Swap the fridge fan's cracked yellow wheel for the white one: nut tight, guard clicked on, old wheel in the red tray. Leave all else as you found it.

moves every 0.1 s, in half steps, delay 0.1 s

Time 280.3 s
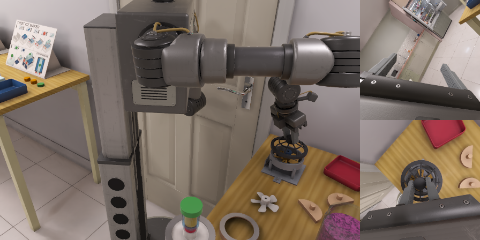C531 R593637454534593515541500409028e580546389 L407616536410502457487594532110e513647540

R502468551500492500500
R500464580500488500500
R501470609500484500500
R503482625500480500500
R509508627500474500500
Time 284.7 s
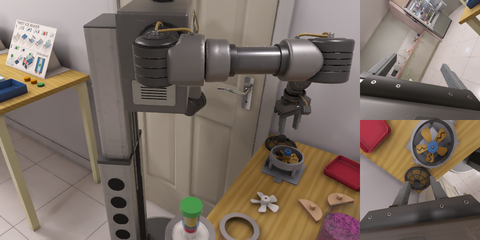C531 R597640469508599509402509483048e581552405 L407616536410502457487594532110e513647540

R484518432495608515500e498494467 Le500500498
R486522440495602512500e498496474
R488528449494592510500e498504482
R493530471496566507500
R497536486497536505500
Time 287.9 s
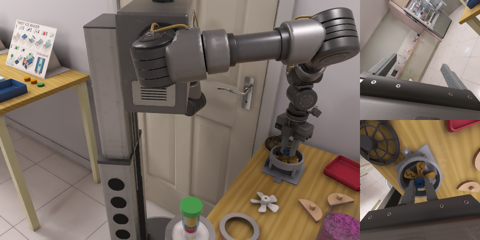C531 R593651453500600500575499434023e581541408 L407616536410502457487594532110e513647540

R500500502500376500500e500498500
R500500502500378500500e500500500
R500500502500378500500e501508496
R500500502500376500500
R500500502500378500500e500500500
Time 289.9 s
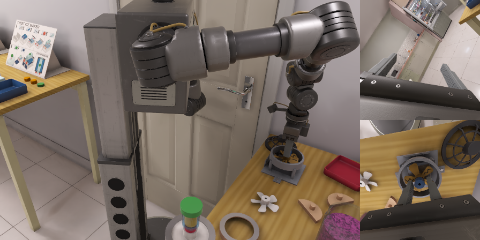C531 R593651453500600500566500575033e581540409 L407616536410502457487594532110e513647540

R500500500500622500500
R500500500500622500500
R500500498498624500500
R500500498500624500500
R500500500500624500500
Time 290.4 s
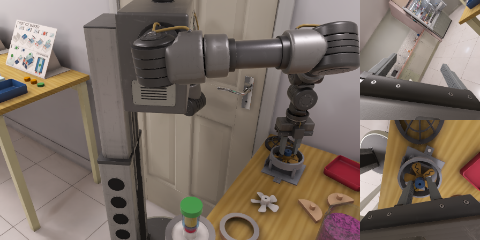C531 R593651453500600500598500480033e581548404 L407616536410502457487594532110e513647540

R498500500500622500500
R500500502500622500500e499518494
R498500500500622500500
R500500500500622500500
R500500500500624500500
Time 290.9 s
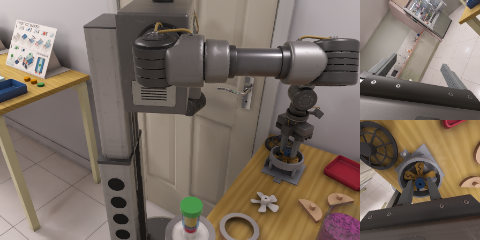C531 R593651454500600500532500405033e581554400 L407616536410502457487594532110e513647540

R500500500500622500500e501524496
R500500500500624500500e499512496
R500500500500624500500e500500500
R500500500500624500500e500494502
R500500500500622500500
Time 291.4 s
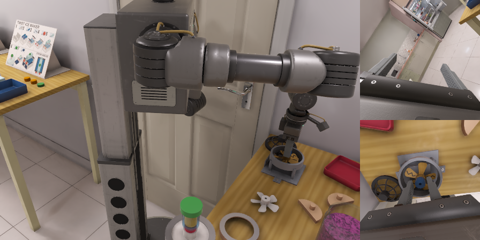C531 R593651453500600500434500425033e581557400 L407616536410502457487594532110e513647539

R500500500500618500500e500500500
R500500500500600500500
R500500500500576500500
R498500500500540500500
R500500498500516500500
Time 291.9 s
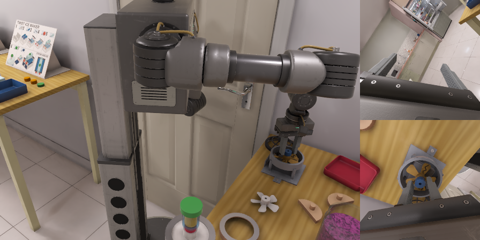C531 R593651454500600500400500497033e581559399 L407616536410502457487594532110e513647540

hold
R500500500500500500467
hold
hold
hold
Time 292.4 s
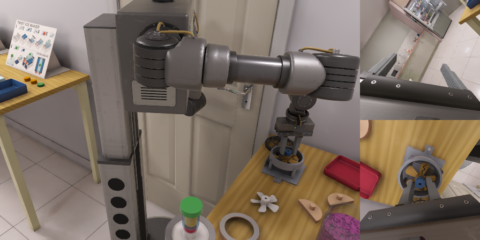C531 R593651453500600500400500500024e581559399 L407616536410502457487594532110e513647540

R500500500500494500500
R500500500500464500500e501484506
R500500500500428500500
R500500500500398500500
R500500500500384500500
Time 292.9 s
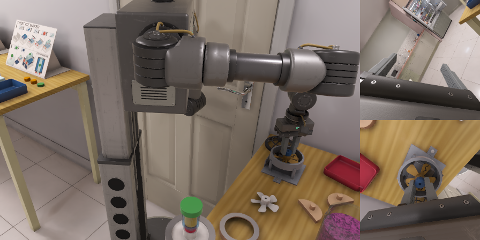C531 R593651453500600500405500470023e581556400 L407616536410502457487594532110e513647540

R500500500500378500500
R500500500500378500500e500468516
R500500500500378500500
R500500500500376500500
R500500502500376500500
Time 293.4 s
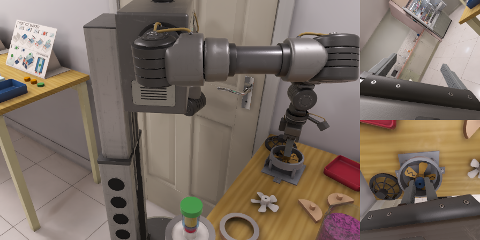C531 R593651453500600500476500403023e581549403 L407616536410502457487594532110e513647540

R500500502500376500500
R500500502500376500500e497466523
R500500502500376500500
R500500502500374500500
R500500502500376500500e498486511
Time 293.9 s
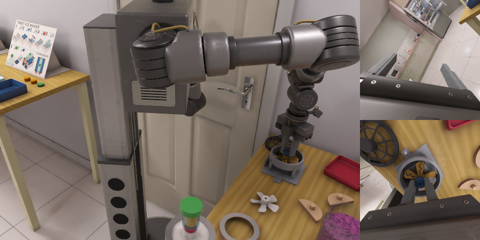C531 R593651453500600500573500431023e581541408 L407616536410502457487594532110e513647540

R500500502500376500500e500502502
R500500502500378500500e501504496
R500500502500376500500e500500500
R500500502500378500500e499494504
R500500502500378500500e500498500
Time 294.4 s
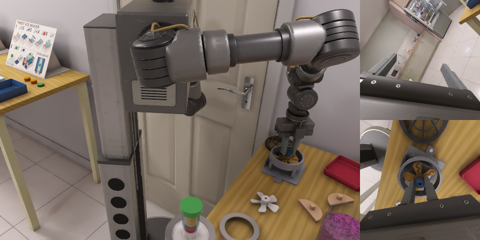C531 R593651453500600500596500529023e581541409 L407616536410502457487594532110e513647540

R500500502500378500500e500498500
R500500502500376500500
R500500502500380500500
R500500502500400500500
R499500502500428500500e491464533
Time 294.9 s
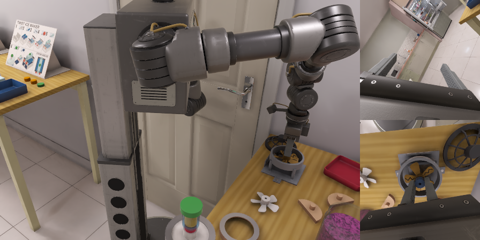C531 R593651453500600500525500597023e580538411 L407616536410502457487594532110e513647540

R500500502500460500500e491466533
R500500502500482500500
hold
hold
R500500502500502500510
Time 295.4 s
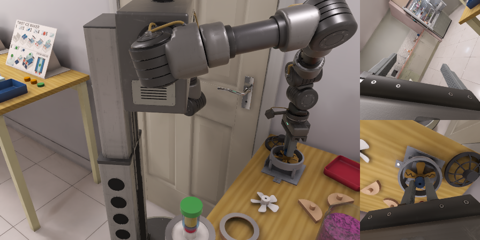C531 R593651453500600500500500600023e579534416 L407616536410502457487594532110e513647540

hold
hold
hold
R500500498500506500500
R500500498500536500500
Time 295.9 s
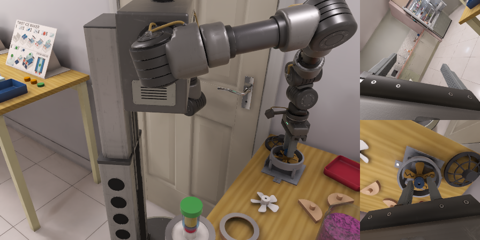C531 R593651454500600500501500600033e579534416 L407616536410502457487594532110e513647540

R500500498500572500500
R500500500502600500500e508534465
R500500498500616500500
R500500498500620500500
R500498500500624500500
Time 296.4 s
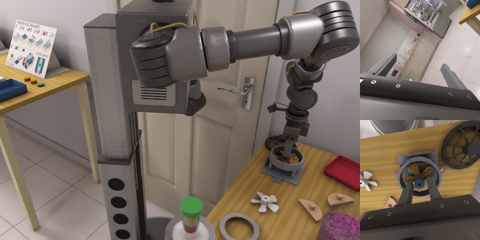C531 R593651453500600500566500575033e581540409 L407616536410502457487594532110e513647540

R500500500500624500500
R500500500500622500500
R500502500500624500500
R500500500500622500500
R500500500500624500500
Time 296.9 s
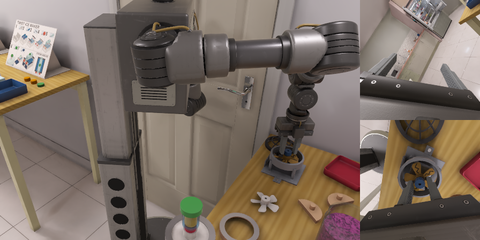C531 R593651454500600500598500481033e581548403 L407616536410502457487594532110e513647540

R500500500500624500500
R498500500500624500500e501520494 Le500500498
R498500500498622500500
R500500500500622500500
R500500500500622500500
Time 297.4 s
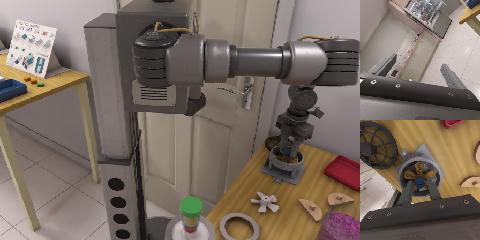C531 R593651453500600500533500405033e581554401 L407616536410502457487594532110e513647540

R500500500500624500500e498520490
R500500500500622500500 Le500500502
R500500500500622500500e503500503
R500502500500622500500e500494502
R500498500500624500500
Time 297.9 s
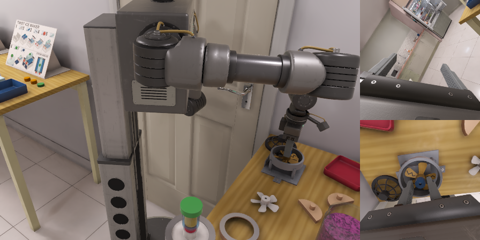C531 R593651453500600500435500424033e581557399 L407616536410502457487594532110e513647540

R500500500500620500500e500496502
R500500498500600500500
R500498500500574500500
R499500502500540502500
R500500500500516502500
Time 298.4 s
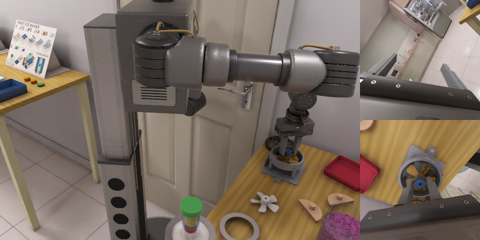C531 R593651454500600500400500497033e581558399 L407616536410502457487594532110e513647540

hold
R500500498500500500467
hold
hold
hold
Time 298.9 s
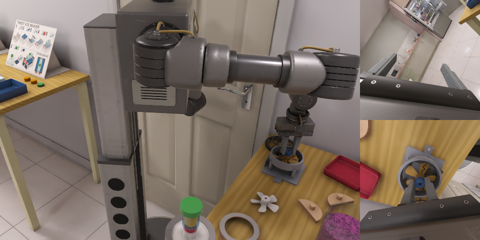C531 R593651453500600500400500500024e581558399 L407616536410502457487594532110e513647540

R500500500500494500500
R500500500500464500500
R500500500500428498500
R500500500500398498500e500472510
R500500500500384500500
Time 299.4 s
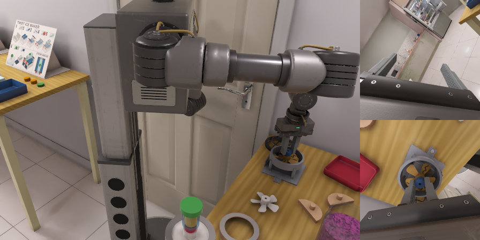C531 R593651453500600500405500469023e581556400 L407616536410502457487594532110e513647540

R500500500500380500500
R500500500500376498500
R500500500500376500500e500470516
R500500502500378500500
R500500502500378500500
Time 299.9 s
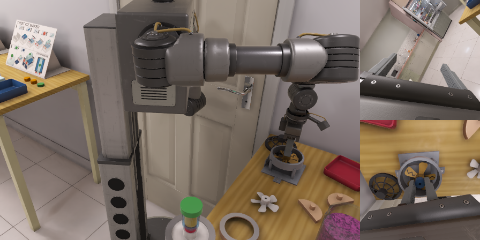C531 R593651453499600500477500403023e581549404 L407616536410502457487594532110e513647540

R500500502502376500500e498468517
R500500502502376500500
R500500502500376500500
R500500502500378500500
R500500502502376500500e499490504
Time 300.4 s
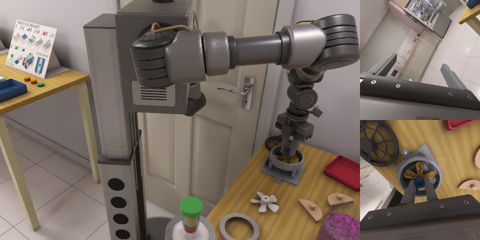C531 R593651453500600499572500431023e581541408 L407616536410502457487594532110e513647540

R500500502500376500500
R500500502500376500500e500498500
R500500502500378500500e501502494
R500500502500376502500e501504494
R500500502500376502500e500500500
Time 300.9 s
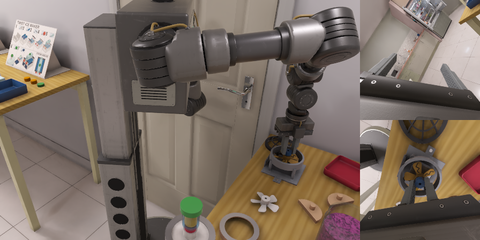C531 R593651453500600500596500528023e581541408 L407616536410502457487594532110e513647540

R500500502500376500500e500498500
R500500502500378500500
R500500502500382500500
R500500502500398500500
R500500502500426500510e491464539
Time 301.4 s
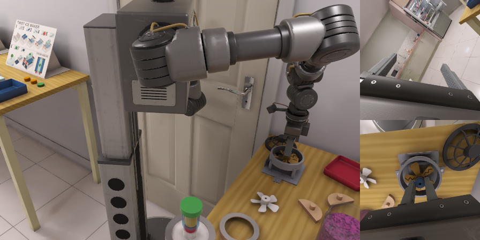C531 R593651453501600500526500597023e580538411 L407616536410502457487594532110e513647540

R500500502500458500500
hold
hold
R501500498500506500500
R499500496500536500500
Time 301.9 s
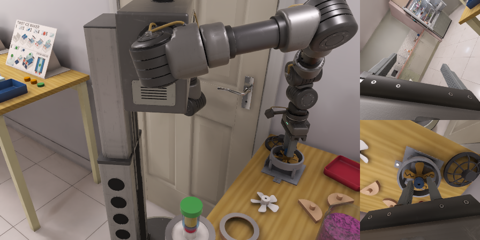C531 R593651454500600500500500600033e579534415 L407616536410502457487594531110e513647540

R500500498500572500500
R500500500500602500500e507530470
R500500502500616500500
R500500500500622500500
R500500500500622500500
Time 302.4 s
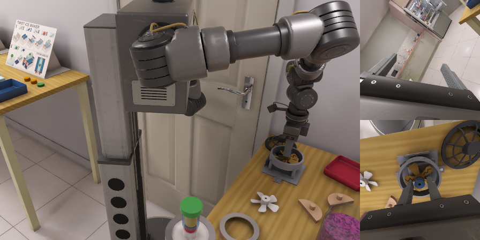C531 R593651454500600500566500575033e580540409 L407616536410502457487594532110e513647540

R500500498500624500500
R500500500500624500500
R500500500500622500500
R500500500500624500500
R500500500500624500500
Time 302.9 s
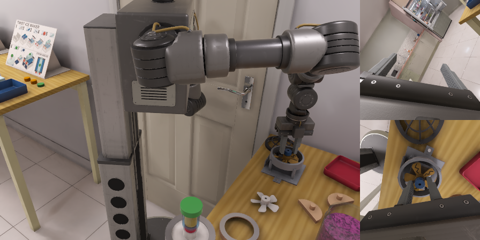C531 R593651454500600500598500481033e581548404 L407616536410502457487594532110e513647540

R500500500500624500500
R498500500500624500500e502520489
R498500500500622500500
R500500500500622500500
R500502500500622500500e501522494
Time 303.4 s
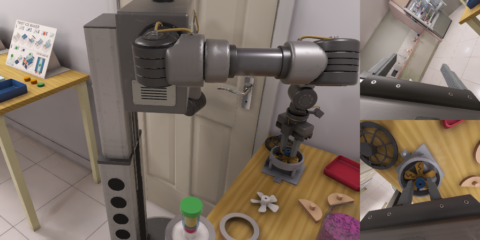C531 R593651454500600500533500405033e581554400 L407616536410502457487594532110e513647540

R500500500500624500500
R500500500500622500500e499514494
R500500500500622500500e500502498
R500500500500624500500e500496500
R498500500500622500500
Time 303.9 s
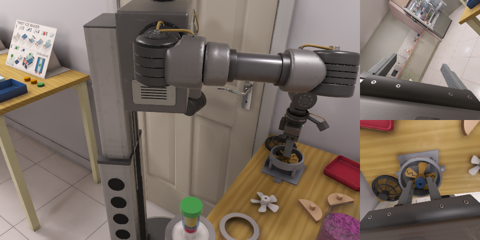C531 R593651453500600500434500425033e581557399 L407616536410502457487594532110e513647540

R500498500500618500500e500496500
R500500500500600500500
R500500498500576500500
R498500500500542502500
hold
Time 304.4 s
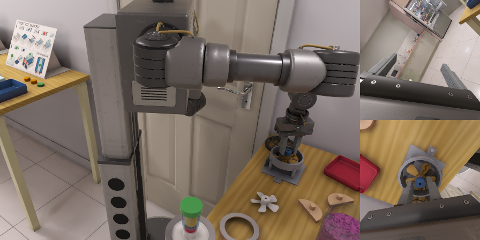C531 R593651454500600500400500497033e581558399 L407616536410502457487594532110e513647540

hold
R500502500500498500467
hold
R500500500
hold
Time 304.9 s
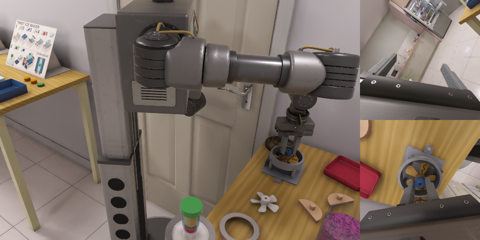C531 R593651453500600500400500500024e581558399 L407616536410502457487594532110e513647540

hold
hold
R500498500500464500500
R500498500500426500500
R500498500500396500500e503470512
R500498500500384500500
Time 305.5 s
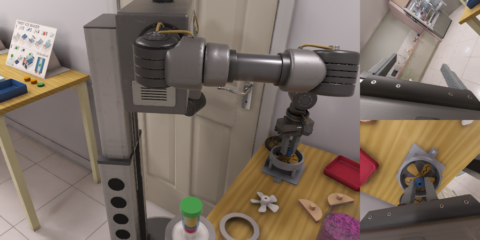C531 R593651453499600500408500461024e581556400 L407616536410502457487594532110e513647540

R500498500500378498500
R502498500500376500500
R502498500500378500500
R502496500500376498500e499464515
R502496500500376500500
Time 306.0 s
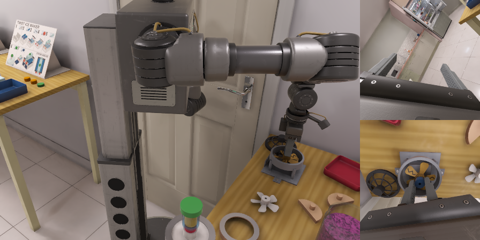C531 R593651453500600500486500401024e581549403 L407616536410502457487594532110e513647540

R502496501500374500500
R502496501502376500500e497466521
R502496501502376500500
R502494501502376500500
R500494502500376500500e499486502
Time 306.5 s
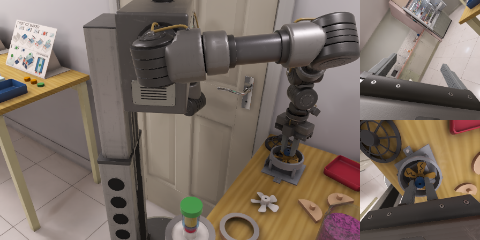C531 R593651453500600499579500439024e581541408 L407616536410502457487594532110e513647540

R500494502500376500500
R500494502502378500500e500498498
R500494502500376500500e499492502
R500494502500376500500e500498498
R500494502500378502500e501500494
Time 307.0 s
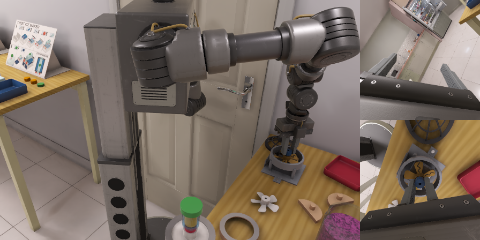C531 R593651453501600500593500538024e580540409 L407616536410502457487594532110e513647540

R500492502500376502500e500500500
R499492502500376500500
R499492502500380500500
R499496502500400500500
R500500500500426500500e490462537
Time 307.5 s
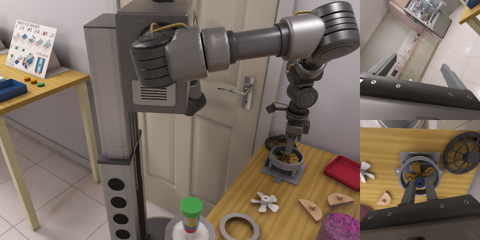C531 R593650454501600500519500598024e580537410 L407616536410502457487594532110e513647540

R500502498500458500500
hold
hold
hold
R500492500500502500500
